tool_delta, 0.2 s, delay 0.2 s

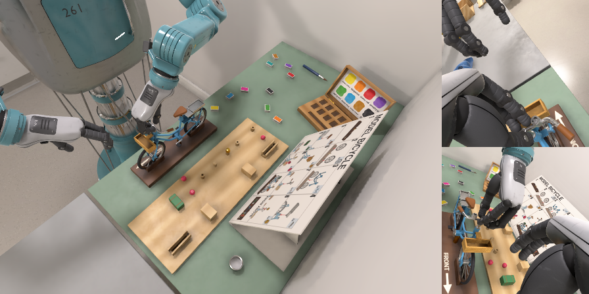R -279 503 326, 13 97 19, 98 -15 10, 74, tips 15 2 124, 24 91 126, 7 91 125. L -157 548 426, -1 99 15, 56 -12 82, 6, tips 15 -34 124, 24 -54 126, 7 -56 125. Base. Camera 735, 4 84 55, 100 -5 0

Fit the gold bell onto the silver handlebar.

R500500500500500500501t500500500i500500500m500500500 L473531466501500490531t500513501i500482500m500483500 B500500500
